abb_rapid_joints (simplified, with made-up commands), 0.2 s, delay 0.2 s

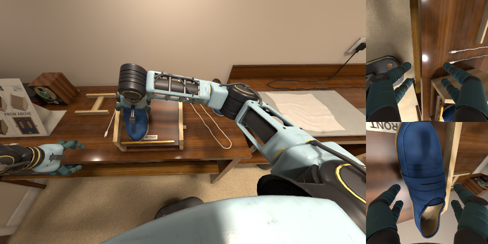R joints 76 11 -72 95 48 -86 -2, 532 72 220, 52 22 -83, 10 94 31, 102, tips 19 -59 132, 19 59 131, -19 59 132, -19 -59 131. L joints 37 96 -49 131 -103 57 26, 413 329 129, 35 -11 -93, 90 -24 37, 60, tips 18 38 131, 19 -38 131, -19 -38 131, -19 38 131. Torso joints 751. Base. Camera 124 -19 590, 58 -18 -80, -29 -96 0
T_ROB_R: MoveAbsJ [75.7,11.2,-72.2,95.4,48.3,-86.1,-1.8], v10, fine, tool0;
T_ROB_R: g_MoveTo 101.6;
T_ROB_R: Set_thumb [18.7,-58.7,131.6];
T_ROB_R: Set_index [18.6,59.1,131.1];
T_ROB_R: Set_middle [-18.6,59.0,131.6];
T_ROB_R: Set_ring [-18.6,-58.7,131.5];
T_ROB_L: MoveAbsJ [36.5,95.9,-49.0,131.2,-103.4,57.2,26.0], v10, fine, tool0;
T_ROB_L: g_MoveTo 59.6;
T_ROB_L: Set_thumb [18.4,37.9,131.0];
T_ROB_L: Set_index [18.6,-37.9,131.0];
T_ROB_L: Set_middle [-18.6,-38.0,131.1];
T_ROB_L: Set_ring [-18.6,37.8,131.0];
Set_torso [751.0];
Set_base [0.0,0.0,0.0];

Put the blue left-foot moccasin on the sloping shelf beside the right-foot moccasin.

T_ROB_R: MoveAbsJ [77.9,17.1,-67.1,103.1,53.9,-92.3,-2.8], v200, fine, tool0;
T_ROB_R: g_MoveTo 101.3;
T_ROB_R: Set_index [18.6,58.7,131.2];
T_ROB_R: Set_middle [-18.6,59.4,131.6];
T_ROB_R: Set_ring [-18.6,-58.8,131.5];
T_ROB_L: MoveAbsJ [36.5,95.8,-49.0,131.2,-103.5,57.4,26.1], v10, fine, tool0;
T_ROB_L: g_MoveTo 59.2;
T_ROB_L: Set_thumb [18.4,38.1,130.8];
T_ROB_L: Set_index [18.6,-38.2,130.9];
T_ROB_L: Set_middle [-18.6,-38.7,131.2];
T_ROB_L: Set_ring [-18.6,38.1,131.0];
